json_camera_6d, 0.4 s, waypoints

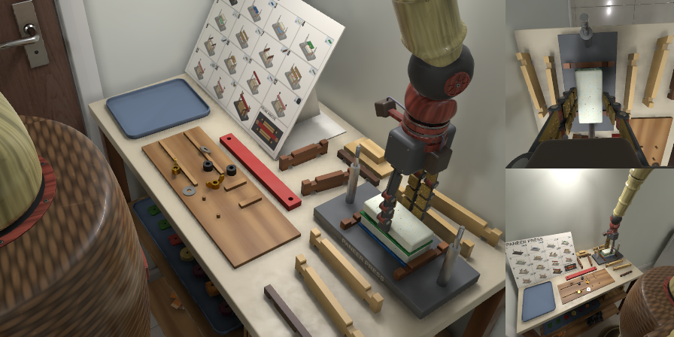R 244 74 896, -1 74 67, -84 36 -41, 52. Camera 732, 0 -75 -66
{"arm": {"position": [0.244, 0.074, 0.896], "rotation": [0.547, 0.566, -0.617, -0.837, 0.362, -0.410], "gripper": 0.052}}

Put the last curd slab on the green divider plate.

{"arm": {"position": [0.244, 0.074, 0.896], "rotation": [0.547, 0.566, -0.616, -0.837, 0.363, -0.410], "gripper": 0.063}}
